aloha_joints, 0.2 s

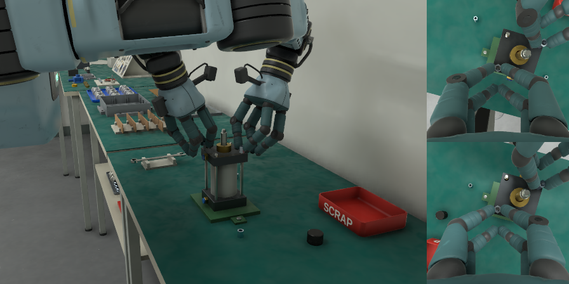R joints 96 9 -103 66 116 -101 -50, 453 -48 124, -41 -12 -91, -27 96 0, 6, tips 18 -11 131, 19 11 131, -19 6 129, -19 -7 129. L joints 124 4 -115 120 -88 68 37, 364 -7 124, 36 10 -93, 27 -96 0, 6, tips 18 11 130, 19 -11 131, -19 -6 128, -19 6 128. Torso joints 658. Base. Camera 120 -714 359, 35 89 -29, 93 -36 -1
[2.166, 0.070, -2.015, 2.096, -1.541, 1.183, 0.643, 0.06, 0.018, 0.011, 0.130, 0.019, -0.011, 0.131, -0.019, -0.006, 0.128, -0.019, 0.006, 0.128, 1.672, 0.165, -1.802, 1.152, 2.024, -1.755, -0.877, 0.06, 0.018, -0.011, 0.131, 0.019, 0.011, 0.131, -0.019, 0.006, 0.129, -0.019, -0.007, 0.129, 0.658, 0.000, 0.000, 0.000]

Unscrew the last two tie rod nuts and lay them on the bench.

[2.178, 0.222, -2.051, 2.234, -1.681, 1.047, 0.284, 0.11, 0.018, 0.015, 0.130, 0.019, -0.015, 0.131, -0.019, -0.010, 0.128, -0.019, 0.010, 0.128, 1.670, 0.311, -1.786, 1.262, 2.090, -1.637, -0.510, 0.12, 0.018, -0.015, 0.131, 0.019, 0.016, 0.131, -0.019, 0.011, 0.129, -0.019, -0.011, 0.129, 0.658, 0.000, 0.000, 0.000]
